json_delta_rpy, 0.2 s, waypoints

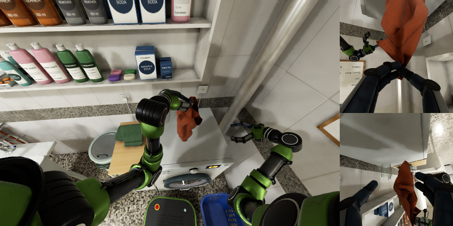R 513 -345 1090, 20 84 -50, -97 23 1, 80, tips 0 -49 146, 12 48 147, -12 48 147. L 498 -49 1321, 48 -72 -50, 86 50 10, 0, tips 0 13 143, 12 0 145, -12 0 145. Base. Head 5 48. Camera 112 5 1674, 66 6 -75, 9 -100 0

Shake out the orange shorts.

{"right": {"position": {"x": 0.4, "y": 0.2, "z": -0.3}, "thumb": {"thumb_x": 0.0, "thumb_y": -0.3, "thumb_z": 0.0}, "index": {"index_x": 0.0, "index_y": 0.2, "index_z": 0.0}, "middle": {"middle_x": 0.0, "middle_y": 0.1, "middle_z": 0.0}}, "left": {"position": {"x": 0.1, "y": 0.4, "z": 55.5}, "rotation": {"roll": 0.0, "pitch": -0.2, "yaw": 0.0}, "thumb": {"thumb_x": 0.0, "thumb_y": -27.9, "thumb_z": -16.3}, "index": {"index_x": 0.0, "index_y": 21.2, "index_z": -13.1}, "middle": {"middle_x": 0.0, "middle_y": 20.3, "middle_z": -12.6}}, "base": {"forward": 0.1, "left": 0.1, "turn_left": 0.0}}
